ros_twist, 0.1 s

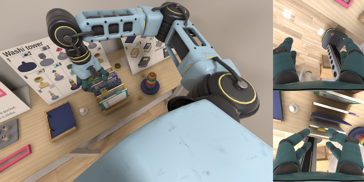R 403 -77 200, -1 -1 -100, 11 -99 1, 37, tips 19 -26 131, 19 27 131, -19 27 131, -19 -27 131. L 268 433 249, -1 1 -100, 34 -94 -1, 112, tips 19 66 131, 19 -66 131, -19 -66 131, -19 66 131. Base. Head -40 59. Camera 105 -42 555, 40 -34 -85, -64 -77 0

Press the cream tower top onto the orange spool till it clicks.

right_twist: {linear: {x: 0.051, y: 0.192, z: -0.079}, angular: {x: -0.01, y: -0.02, z: 0.69}}
right_gripper: {position: 0.037}
right_thumb: {thumb_x: 0.000, thumb_y: 0.000, thumb_z: 0.000}
right_index: {index_x: 0.000, index_y: 0.000, index_z: 0.000}
right_middle: {middle_x: 0.000, middle_y: 0.000, middle_z: 0.000}
right_ring: {ring_x: 0.000, ring_y: 0.000, ring_z: 0.000}
left_twist: {linear: {x: 0.000, y: 0.000, z: 0.000}, angular: {x: 0.00, y: 0.00, z: 0.00}}
left_gripper: {position: 0.112}
left_thumb: {thumb_x: 0.000, thumb_y: 0.000, thumb_z: 0.000}
left_index: {index_x: 0.000, index_y: 0.000, index_z: 0.000}
left_middle: {middle_x: 0.000, middle_y: 0.000, middle_z: 0.000}
left_ring: {ring_x: 0.000, ring_y: 0.000, ring_z: 0.000}
cmd_vel: {linear: {x: 0.000, y: 0.000}, angular: {z: 0.00}}
head: {pan: 0.00, tilt: 0.00}
